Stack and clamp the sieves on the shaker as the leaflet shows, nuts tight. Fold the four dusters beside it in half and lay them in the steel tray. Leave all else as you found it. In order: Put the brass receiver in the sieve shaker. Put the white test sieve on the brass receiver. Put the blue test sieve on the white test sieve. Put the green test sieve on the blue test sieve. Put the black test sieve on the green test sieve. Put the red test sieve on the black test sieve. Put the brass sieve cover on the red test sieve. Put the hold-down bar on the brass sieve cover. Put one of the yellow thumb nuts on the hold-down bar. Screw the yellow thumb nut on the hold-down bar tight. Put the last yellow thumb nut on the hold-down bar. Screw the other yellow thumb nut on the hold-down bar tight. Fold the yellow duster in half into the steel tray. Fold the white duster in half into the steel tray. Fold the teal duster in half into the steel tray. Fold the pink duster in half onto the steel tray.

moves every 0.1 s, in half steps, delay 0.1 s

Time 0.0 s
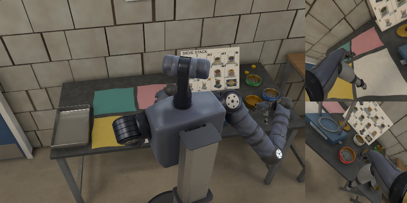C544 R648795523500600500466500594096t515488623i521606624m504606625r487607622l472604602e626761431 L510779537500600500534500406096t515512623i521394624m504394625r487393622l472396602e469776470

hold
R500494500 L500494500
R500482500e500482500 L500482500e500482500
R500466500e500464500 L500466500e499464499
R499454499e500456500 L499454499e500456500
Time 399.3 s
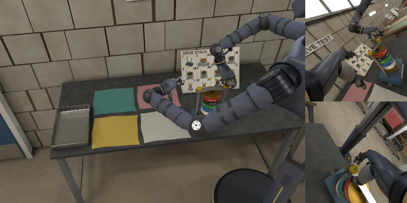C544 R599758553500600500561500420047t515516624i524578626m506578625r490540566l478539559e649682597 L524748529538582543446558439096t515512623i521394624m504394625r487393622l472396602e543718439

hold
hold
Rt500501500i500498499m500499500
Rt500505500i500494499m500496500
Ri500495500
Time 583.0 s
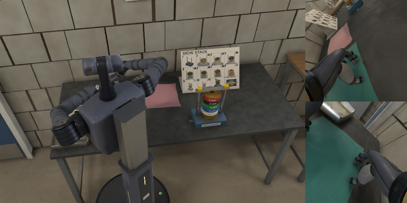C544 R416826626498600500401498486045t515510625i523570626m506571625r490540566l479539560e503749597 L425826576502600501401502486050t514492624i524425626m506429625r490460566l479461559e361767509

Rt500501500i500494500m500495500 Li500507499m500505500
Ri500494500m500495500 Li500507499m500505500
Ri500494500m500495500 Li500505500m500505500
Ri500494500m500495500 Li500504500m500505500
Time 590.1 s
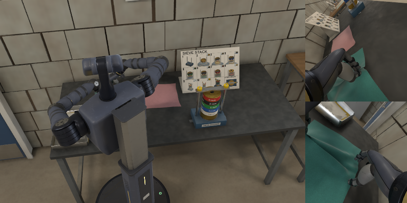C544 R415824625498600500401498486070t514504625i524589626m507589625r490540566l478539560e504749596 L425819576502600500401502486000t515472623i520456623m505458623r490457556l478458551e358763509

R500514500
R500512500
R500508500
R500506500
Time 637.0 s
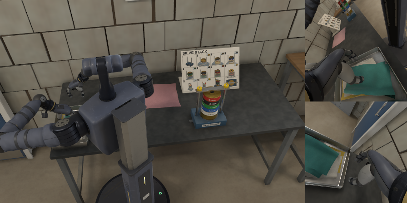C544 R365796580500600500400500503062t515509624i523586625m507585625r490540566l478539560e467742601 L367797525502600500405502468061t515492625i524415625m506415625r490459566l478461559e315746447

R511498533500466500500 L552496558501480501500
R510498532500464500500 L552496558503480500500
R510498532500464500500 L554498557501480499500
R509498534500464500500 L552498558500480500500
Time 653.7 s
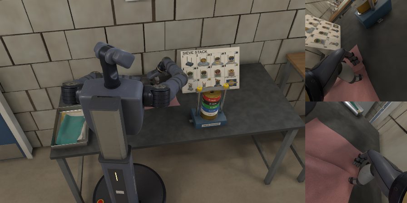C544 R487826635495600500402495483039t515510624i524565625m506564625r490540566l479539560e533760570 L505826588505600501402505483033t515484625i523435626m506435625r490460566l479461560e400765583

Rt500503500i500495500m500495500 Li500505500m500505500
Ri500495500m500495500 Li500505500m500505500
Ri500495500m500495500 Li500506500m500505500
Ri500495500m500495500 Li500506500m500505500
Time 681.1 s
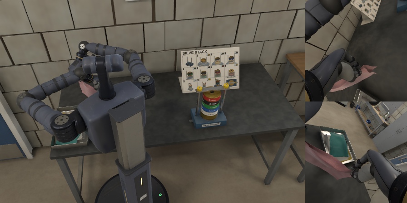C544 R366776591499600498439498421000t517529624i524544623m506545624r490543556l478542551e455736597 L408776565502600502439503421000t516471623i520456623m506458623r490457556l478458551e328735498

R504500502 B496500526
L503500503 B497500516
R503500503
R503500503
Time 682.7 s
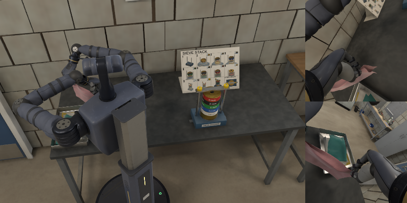C544 R361776586499600498443497418000t517529624i524544623m506545624r490543556l478542551e449736597 L405776562502600502443502418000t516471623i520456623m506458623r490457556l478458551e328735491

hold
hold
hold
hold
hold
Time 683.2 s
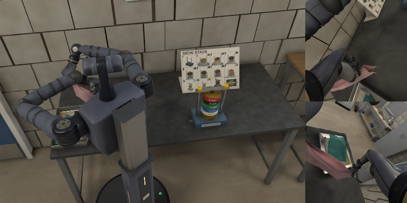C544 R361776586499600498443497418000t517529624i524544623m506545624r490543556l478542551e449736597 L405776562502600502443502418000t516471623i520456623m506458623r490457556l478458551e328735490

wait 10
R499500499 L497500497
R495500497500502500500 L492500494500502500500
R489500497500506500500 L485500486500506500500
R483498493500508500500 L478498482500508500500
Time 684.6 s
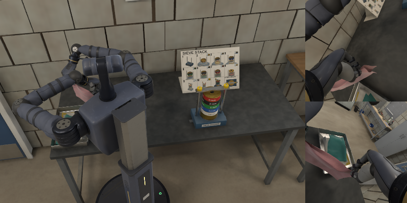C544 R361776586499600498442497418000t517529624i524544623m506545624r490543556l478542551e449736597 L404776561502600502443502418000t516471623i520456623m506458623r490457556l478458551e327735490

R478498490500510500500 L470498476500510500500
R475498487500512500500 L463498471500512500500
R471500486500514500500 L456500467500514500500
R468500486501516501500 L450500462500516500500
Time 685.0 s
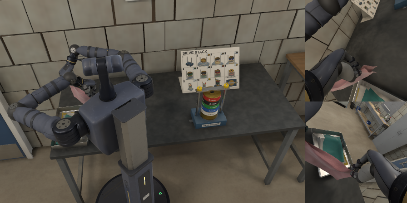C544 R355775583499600498435497424000t517529624i524544623m506545624r490543556l478542551e446736595 L396775555502600502436503423000t516471623i520456623m506458623r490457556l478458551e322736480

R464498484501518501500 L444500459500520500500
R460498479500520500500 L439498456500522500500
R459498478500522500500 L433498453497522500500
R457498476500522500500e478488490 L430498450497522500500e484500434
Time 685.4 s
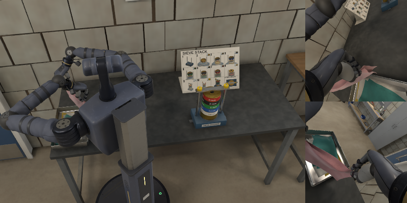C544 R347775579498600498425498434000t517529624i524544623m506545624r490543556l478542551e441735593 L383775546502600502425503434000t516471623i520456623m506458623r490457556l478458551e317738465

R457498476501524501500e477486489 L428500449500522500500
R457498476501524501500e475488487 L426498451500524500500
R458500474500524500500e473490484 L423498451499524501500
R456498475500524500500e474488483 L423500451499524501500
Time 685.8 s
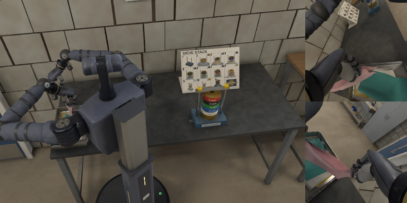C544 R337775574498600499414498448000t517529624i524544623m506545624r490543556l478542551e435733590 L367775534502600501414503448000t517471623i520456623m506458623r490457556l478458551e314738450

R458496474501524501500 L423498453500524500500
R460498474501522501500 L427500455499524499500
R463498474500520503500 L430498458499522501500
R464498475499520501500 L433498461499520501500
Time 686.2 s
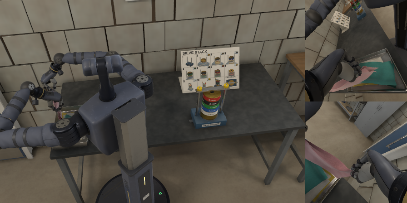C544 R328775568498600499407498464000t517529624i524544623m506545624r490543556l478542551e429730586 L351775524503600501407503464000t517471623i520456623m506458623r490457556l478458551e314739441

R469498477500520500500 L438500464499520501500
R471498477501518501500 L444500467499518501500
R474500480501516501500 L451498472499516501500e499488490
R478500482500512500500e481486482 L457498476499514501500
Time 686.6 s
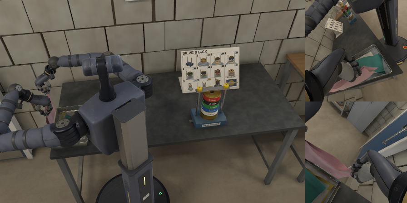C544 R321775563497600499402497478000t516530624i524544623m506545624r490543556l478542551e424728581 L337775516503600501403503478000t517471623i520456623m506458623r490457556l478458551e314738437

R482498486500510500500 L464500481500510500500
R488498489500508500500 L473500484500508500500
R490500492500506500500 L481500490499506501500
R495500497500504500500 L489498497499504501500
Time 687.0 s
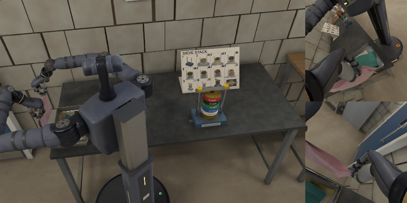C544 R317774560497600499401497485000t516530624i524544623m506545624r490543556l478542551e421726578 L330774512503600501401503486000t517471623i520456623m506458623r490457556l478458551e314738436

R499500499 L496500498
hold
hold
hold
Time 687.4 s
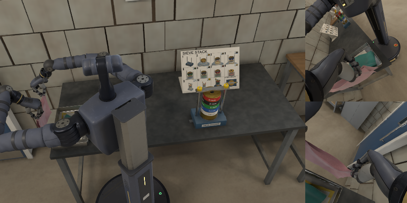C544 R317774560497600499401497486000t516530624i524544623m506545624r490543556l478542551e420726578 L329774511502600500401502487000t517471623i520456623m506458623r490457556l478458551e314738436

hold
R499508501 L499508501
R497518500 L497518500
R493530498 L493528498
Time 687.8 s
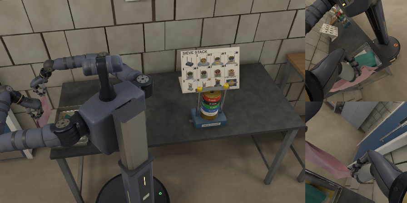C544 R317776560497600500401497486000t516530624i524544623m506545624r490543556l478542551e420727578 L329776511502600500401502487000t517471623i520456623m506458623r490457556l478458551e314738436

R493536498 L493534498
R496538498 L496538498
R500538500 L500538500
R507536502 L507536502
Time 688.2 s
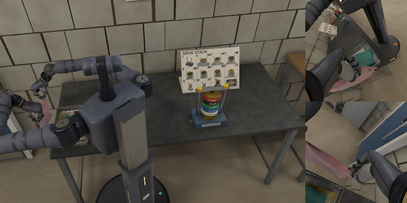C544 R315784559498600499401497486000t516530624i524544623m506545624r490543556l478542551e419732577 L327784511502600500401502487000t517471623i520456623m506458623r490457556l478458551e315741435

R514532504 L513532502
R524522503 L524522503
R532510503e526492525 L534510505
R539504505 L539504505
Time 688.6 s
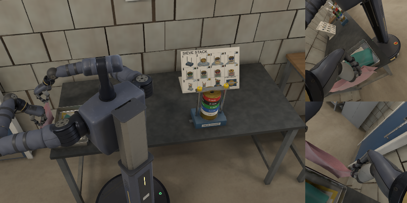C544 R319790560497600499401497486000t516530624i524544623m506545624r490543556l478542551e423734581 L331790512502600500401502487000t517471623i520456623m506458623r490457556l478458551e315743435

R541500506 L539502505
R539502505 L539502505
R538502506 L539500505
R539502505 L538500503
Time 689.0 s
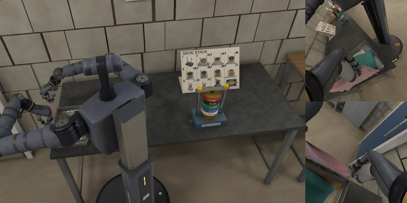C544 R328790561497600500401497486000t516530624i524544623m506545624r490543556l478542551e431732587 L340790513502600500401502487000t517471623i520456623m506458623r490457556l478458551e315744436

R539502505 L538502503
R538502503 L539504505
R538504503 L538504506
R538506506 L537504505
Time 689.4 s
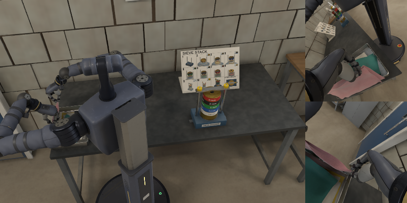C544 R336791562497600500401497486000t516530624i524544623m506545624r490543556l478542551e438732592 L348791514502600500401502487000t517471623i520456623m506458623r490457556l478458551e315746437

R538506506e532490517 L538506503501500499500
R538508503e530492516 L538508503e500502508
R535510503 L537510505e499500511
R535514503 L535512506
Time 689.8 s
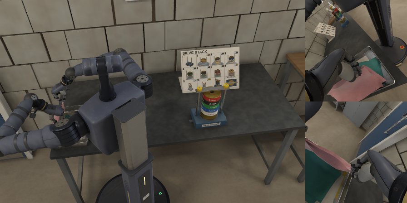C544 R345792563497600500401497486000t516530624i524544623m506545624r490543556l478542551e445731595 L357792515502600500401503487000t517471623i520456623m506458623r490457556l478458551e315746439

R535516506 L534518505
R534518505 L535518503
R532520503 L532520503
R532522503 L532522503
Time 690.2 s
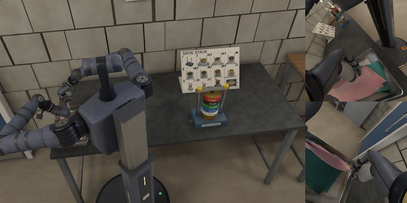C544 R352796565497600500401497486000t516530624i524544623m506545624r490543556l478542551e451733598 L364796516503600501401503487000t517471623i520456623m506458623r490457556l478458551e316749442

R531524504 L531524504
R528526504 L528524504
R525528504 L527528503
R525530501 L525530501
